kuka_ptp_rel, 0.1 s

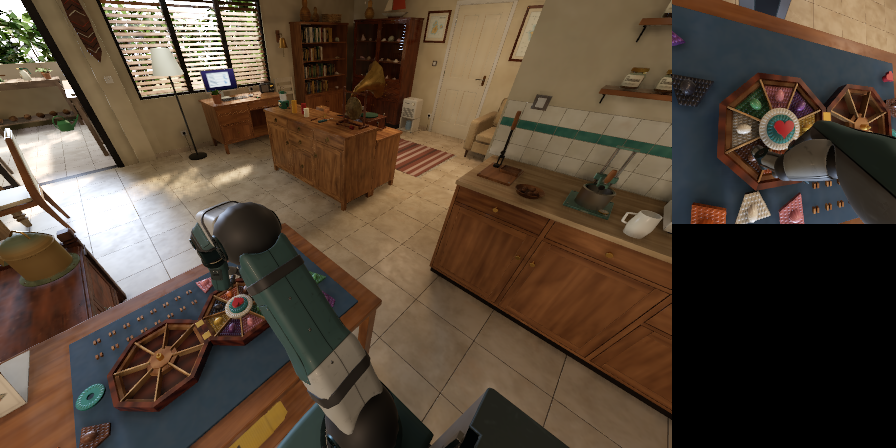R joints -1 40 89 43 -135, 655 -19 982, 55 -41 -73, -48 55 -68, 0, tips 59 46 115, 20 46 120, 5 40 64. Torso joints 685. Base. Camera 2 113 1650, 57 -55 -61, -70 -72 0

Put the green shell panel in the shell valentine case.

PTP_REL {A1 2.87, A2 -0.40, A3 0.56, A4 1.04, A5 0.92}
